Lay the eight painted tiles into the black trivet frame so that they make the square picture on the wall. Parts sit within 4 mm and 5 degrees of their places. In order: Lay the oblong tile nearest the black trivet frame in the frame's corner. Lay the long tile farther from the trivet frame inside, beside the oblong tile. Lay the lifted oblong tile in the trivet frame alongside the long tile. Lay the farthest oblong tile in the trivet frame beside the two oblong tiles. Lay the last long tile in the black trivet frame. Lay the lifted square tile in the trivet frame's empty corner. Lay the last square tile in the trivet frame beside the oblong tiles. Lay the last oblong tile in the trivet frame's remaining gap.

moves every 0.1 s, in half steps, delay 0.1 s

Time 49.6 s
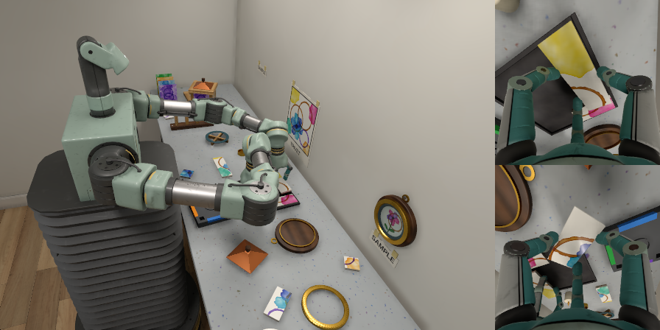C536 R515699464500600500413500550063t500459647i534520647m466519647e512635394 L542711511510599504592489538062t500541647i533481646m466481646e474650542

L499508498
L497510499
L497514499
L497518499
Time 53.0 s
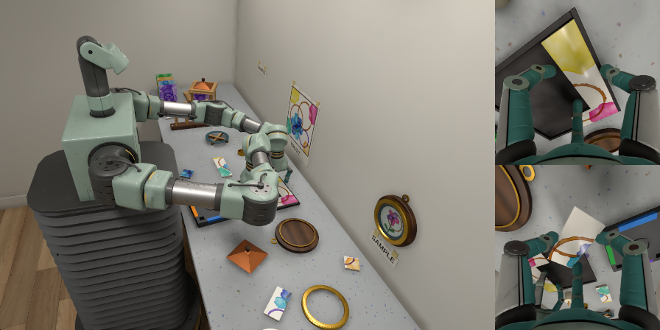C536 R515699464500600500413500550063t500459647i534520647m466519647e512635394 L542714510510599504592489538079t500549647i540477647m459476647e474652541

R512498533503476493500 L472404523497486499500m498499500
R524500561502458489500 L449402550497472499500
R536500587502440489500 L431416573494460499500
R545500604501428487500 L414434591494452499500e440484605
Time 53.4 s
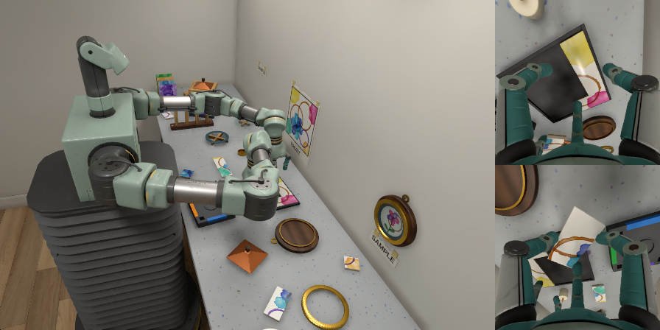C536 R518699470503600502407502536063t500459647i534520647m466519647e513635397 L537699515510599504588489547084t500551647i543475646m457475647e472644548

R547502610499422488500 L408444597494448499500
R546502606498424487500 L406448596494446502500
R543504597498430487500 L406448596494446502500
R538510583500440486500 L404448595494446502500
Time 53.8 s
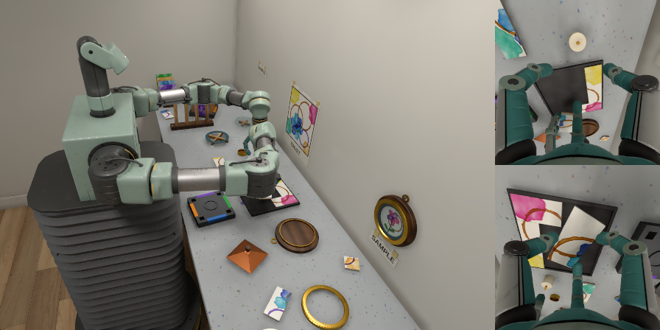C536 R526700488508600503401508493063t500459647i534520647m466519647e513632414 L523690531510599504569490571085t500551647i544475646m457475647e461642566

R531522568500450486500 L406448594496446501500
R520536549501464487500 L406448594496446501500
R513544530501476490500 L409446594496446501500
R506542513 L407448595494446502500
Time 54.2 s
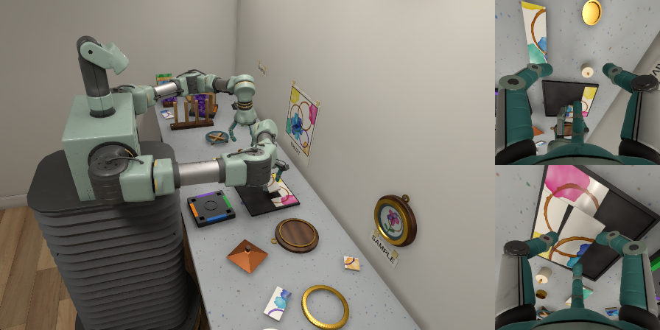C536 R532704500514599506407515466063t500459647i534520647m466519647e511633427 L507682548509600504544493590085t500551647i544475646m457475647e446639581

R502534503501494497500 L408448593494446502500
R499518498 L404454595494446502500
R498508497 L404458595496446501500
L404466597497446502500
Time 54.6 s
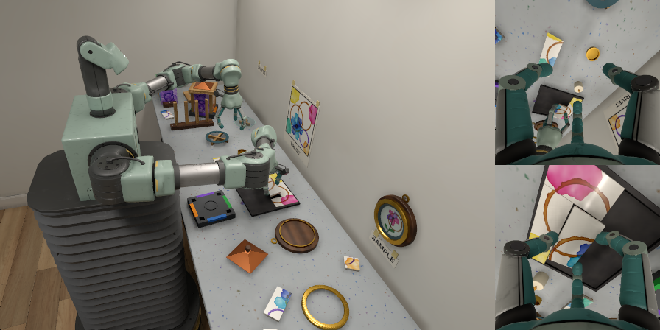C536 R532710501516599507409517462063t500459647i534520647m466519647e510637429 L492674564508600502514497599085t500551647i544475646m457475647e429635592

L402472599497446502500
L403482600497446502500
L402490601497446502500
L401496600497446502500
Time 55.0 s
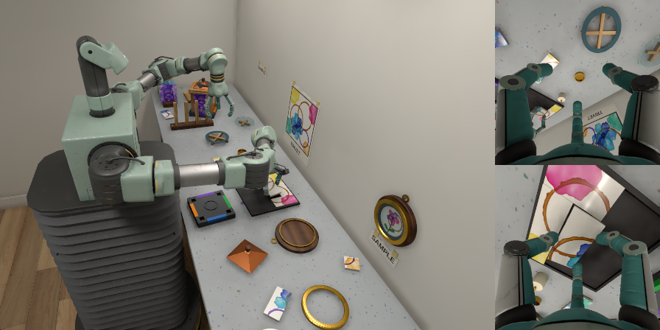C536 R532710501516599507409517462063t500459647i534520647m466519647e510638429 L476670582506600502482499598085t500551647i544475646m457475647e410633598

L401498600497446502500
L401498600497446502500
L401498600497446502500
L401496600498446501500
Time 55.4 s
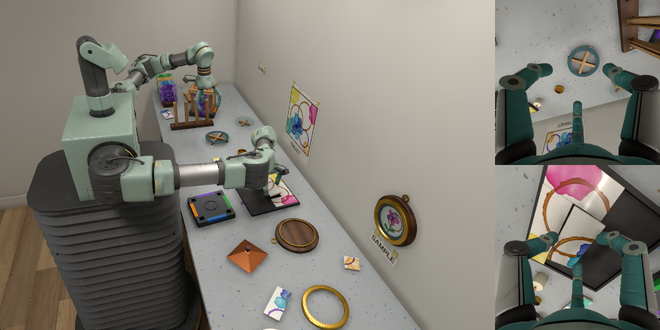C536 R532710501516599507409517462063t500459647i534520647m466519647e510638429 L459670599504600501452501588085t500551647i544475646m457475647e392633600

L401496600498446501500
L402498601498446501500
L402498601498446501500
L402498601498446501500
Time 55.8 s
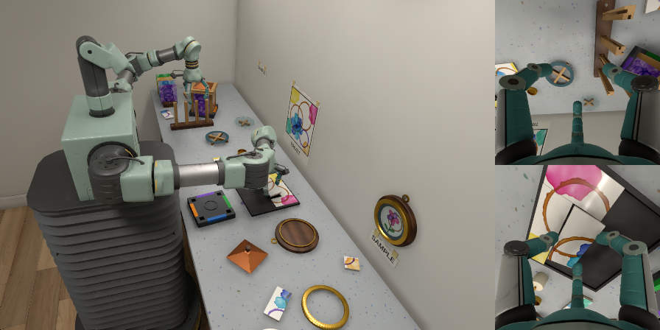C536 R532710501516599507409517462063t500459647i534520647m466519647e510638429 L443670617503600501427502568085t500551647i544475646m457475647e377632599

L401496600498446501500
L401496600499446503500
L401498600499446503500
L402498601499446503500
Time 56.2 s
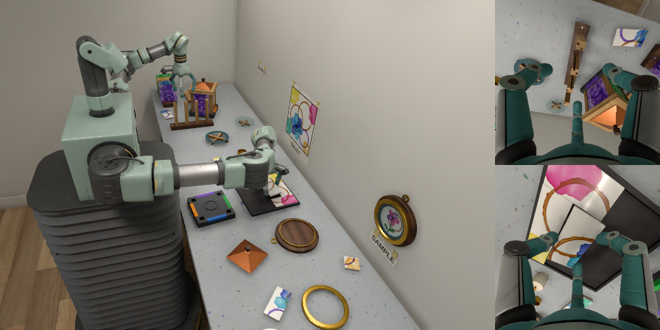C536 R532710501516599507409517462063t500459647i534520647m466519647e510638429 L427670634502600500409502542085t500551647i544475646m457475647e368630598

L403500600499446503500
L402506599499442503500
L406522594499440503500
L419552580499434503500
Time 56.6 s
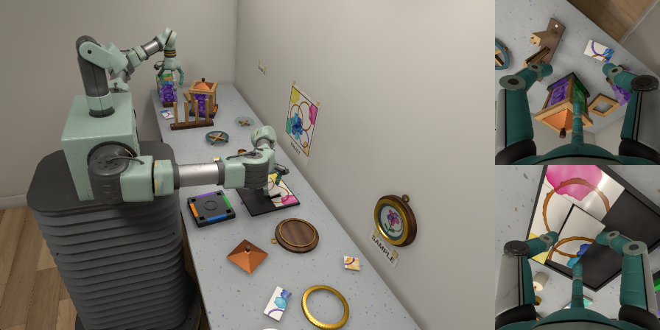C536 R532710501516599507409517462063t500459647i534520647m466519647e510638429 L410671652501600499401501511085t500551647i544475646m457475647e368630598

L438582563501434502500
L462604537501438502500
L482610517503446501500
L494604502503456501500
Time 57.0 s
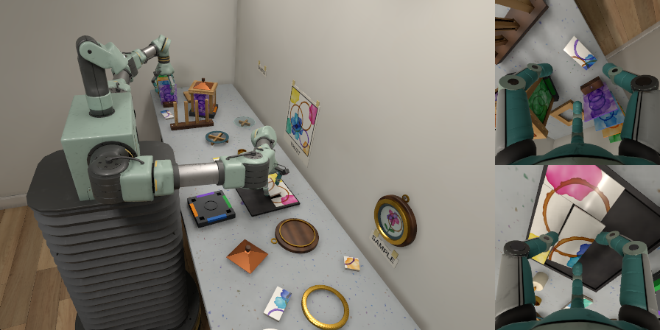C536 R532710501516599507409517462063t500459647i534520647m466519647e510638429 L401685662500600499403500474085t500551647i544475646m457475647e371632598

L498592497503466501500
L499578496502476499500
L499564496500484500500
L499550496500490500500
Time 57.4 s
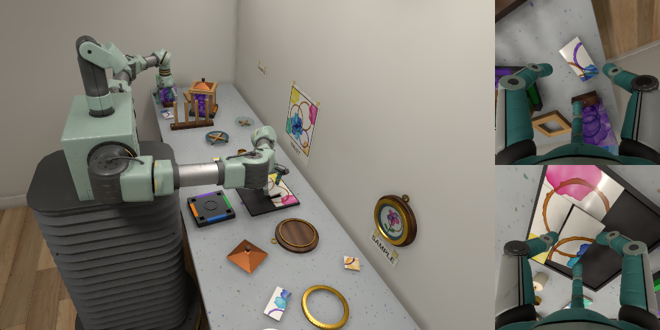C536 R532710501516599507409517462063t500459647i534520647m466519647e510638429 L400701663500600500410500456085t500551647i544475646m457475647e371634598

L499536496500494500500
L498520497
hold
hold
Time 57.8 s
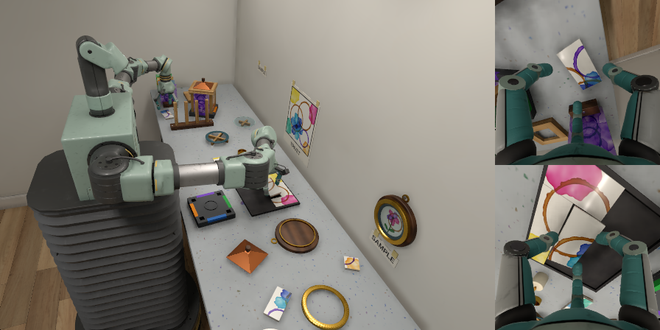C536 R532710501516599507409517462063t500459647i534520647m466519647e510638429 L400707663500600500412500452085t500551647i544475646m457475647e372636599

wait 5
L499496496
L500496493
L502496492
hold
hold
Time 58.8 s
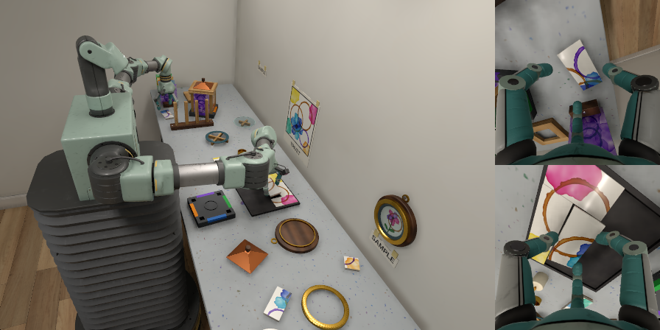C536 R532710501516599507409517462063t500459647i534520647m466519647e510638429 L401707662500600500412500452085t500551647i544475646m457475647e372636599

hold
L498496497
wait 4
R498502501501500497500
R498506504501498497500 L499500496
R498510504 L498512497
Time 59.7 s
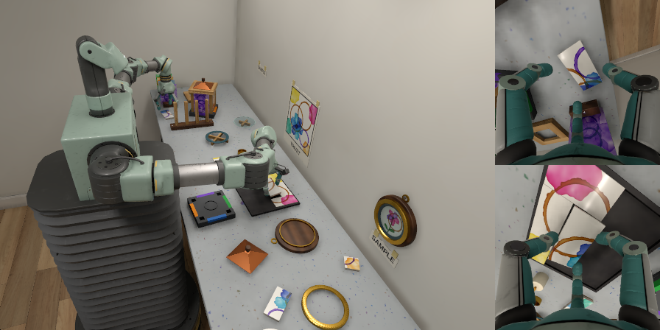C536 R532711501516598507409517462063t500459647i534520647m466519647e510638429 L401707662500600500412500452085t500551647i544475646m457475647e372635599

R498510501 L499528498500498500500
R500514500 L499542498500496500500
R499518498502500499500 L499546498
R501514494 L498542497502496499500
